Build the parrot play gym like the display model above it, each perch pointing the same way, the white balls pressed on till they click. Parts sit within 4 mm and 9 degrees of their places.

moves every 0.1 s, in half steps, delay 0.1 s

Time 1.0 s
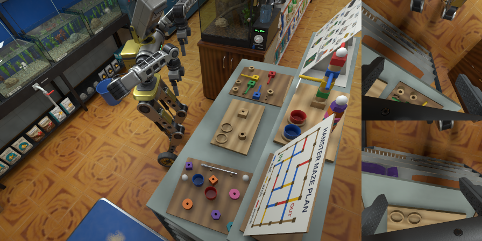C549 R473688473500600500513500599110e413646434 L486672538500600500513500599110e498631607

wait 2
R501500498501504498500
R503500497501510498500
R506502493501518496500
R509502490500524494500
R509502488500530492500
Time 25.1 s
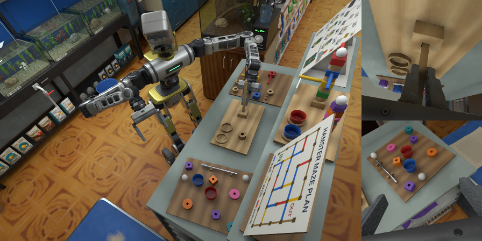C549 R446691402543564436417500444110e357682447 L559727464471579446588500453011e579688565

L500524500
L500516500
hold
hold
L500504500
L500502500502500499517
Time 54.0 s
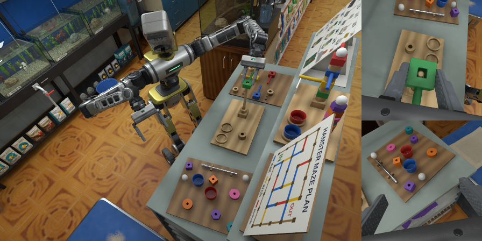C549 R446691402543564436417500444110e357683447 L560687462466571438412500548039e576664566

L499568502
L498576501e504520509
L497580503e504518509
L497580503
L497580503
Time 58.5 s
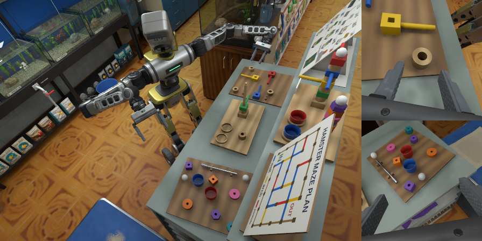C549 R446691402543564436417500444110e357683447 L599737573445564447431500573053e558694610

hold
L490514489
L480526480
L472532474499502502500
L470532472
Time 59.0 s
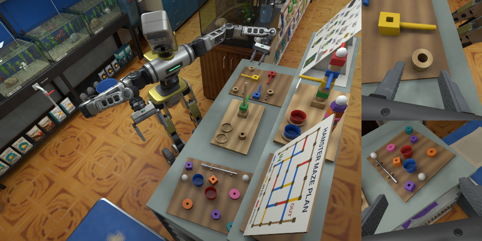C549 R446691402543564436417500444110e357683447 L597740571445565448431500573053e557694611

L474530475
L480524480
L488514489
hold
hold
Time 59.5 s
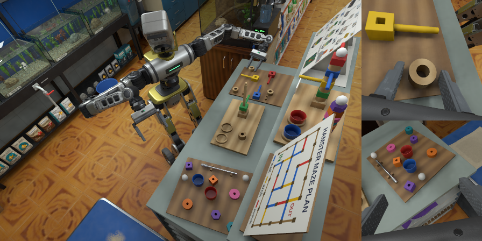C549 R446691402543564436417500444110e357683447 L591747565444564448432500573053e554696613

L502500501500500500460
L500500500500500500460
L500500500500500500460
L500500500500500500490
L500500500500500500490
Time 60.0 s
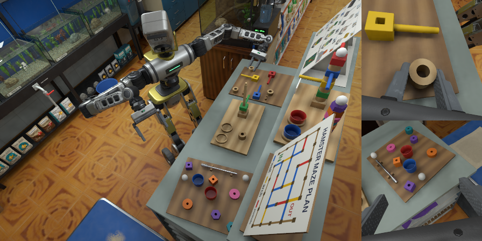C549 R446691402543564436417500444110e357683447 L591747565444564448432500573037e554696613

L500500500500500500490
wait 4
L499476498
L498454491500498500500
L489442470
L479440445500496500500
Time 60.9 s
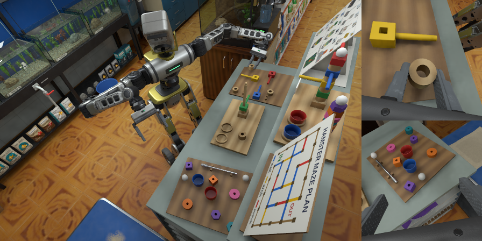C549 R446691402543564436417500444110e357683447 L590740563444564447431500573037e553695614

L474442427500494500500
L471446420499492502500
L472446416499492502500
L472446416500494500500
L472446416498494499500
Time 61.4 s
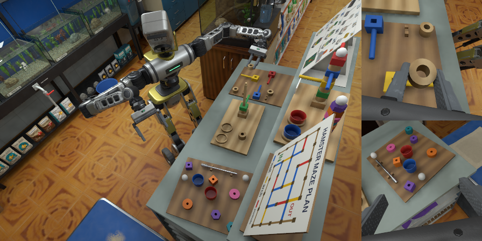C549 R446691402543564436417500444110e357683447 L583725543447565445427499569037e553694615

L472448418498494499500
L472448418500492500500
L470446416499492502500
L470446416498492501500
L472448418498494499500
